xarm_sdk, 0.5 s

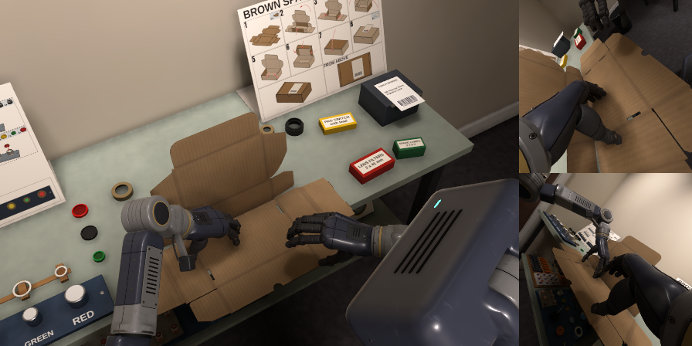R 393 -85 869, 47 44 -76, 50 57 64, 75, tips 15 2 125, 21 91 126, 4 92 125, -12 93 122, -28 95 107. L 526 67 817, 9 0 -100, 0 100 0, 88, tips 15 5 125, 21 -99 126, 4 -98 125, -12 -99 122, -28 -98 106. Base. Camera -47 258 1758, 57 -31 -76, -50 -87 -2
right.set_servo_cartesian([393.4, -85.2, 868.7, 139.8, 2.8, 136.3])
right.set_gripper_position(660)
right.move_thumb(14.8, 2.2, 124.8)
right.move_index(20.9, 91.3, 125.7)
right.move_middle(4.2, 92.2, 125.5)
right.move_ring(-12.2, 92.8, 121.7)
right.move_little(-27.7, 95.0, 107.0)
left.set_servo_cartesian([526.3, 66.9, 816.9, -180.0, 4.9, -179.7])
left.set_gripper_position(782)
left.move_thumb(15.2, 4.6, 124.8)
left.move_index(21.4, -99.1, 125.8)
left.move_middle(4.1, -98.4, 125.2)
left.move_ring(-12.4, -98.9, 121.6)
left.move_little(-27.9, -98.1, 105.6)
base.move(0.0, 0.0, 0.0)

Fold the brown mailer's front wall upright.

right.set_servo_cartesian([378.4, -75.3, 831.7, 141.0, 13.1, 140.3])
right.set_gripper_position(419)
right.move_thumb(14.8, 13.4, 124.8)
right.move_index(20.9, 75.9, 125.7)
right.move_middle(4.3, 76.5, 125.6)
right.move_ring(-12.2, 77.1, 121.7)
right.move_little(-27.6, 79.7, 109.2)
left.set_servo_cartesian([525.6, 67.3, 803.5, -180.0, 4.9, -179.7])
left.set_gripper_position(778)
left.move_thumb(15.3, 4.7, 124.7)
left.move_index(21.4, -98.1, 125.8)
left.move_middle(4.1, -98.3, 125.2)
left.move_ring(-12.5, -98.8, 121.6)
left.move_little(-28.3, -99.4, 105.0)
base.move(-0.2, 0.0, 0.0)
